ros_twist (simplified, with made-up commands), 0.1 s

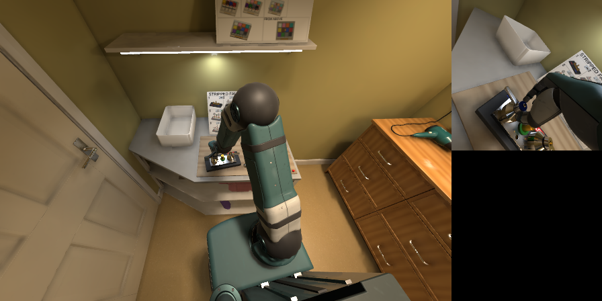R 546 112 110, 1 -1 -100, 98 21 1, 13, tips 15 27 124, 15 67 125, 7 43 73. Base. Head -12 52. Camera 14 157 821, 61 -13 -78, -21 -98 0

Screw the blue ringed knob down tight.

twist: {linear: {x: -0.004, y: 0.002, z: 0.002}, angular: {x: -1.01, y: -0.52, z: 1.41}}
gripper: {position: 0.013}
thumb: {thumb_x: 0.000, thumb_y: 0.000, thumb_z: 0.000}
index: {index_x: 0.000, index_y: 0.000, index_z: 0.000}
middle: {middle_x: 0.000, middle_y: 0.000, middle_z: 0.000}
cmd_vel: {linear: {x: 0.000, y: 0.000}, angular: {z: 0.00}}
head: {pan: 0.00, tilt: 0.00}
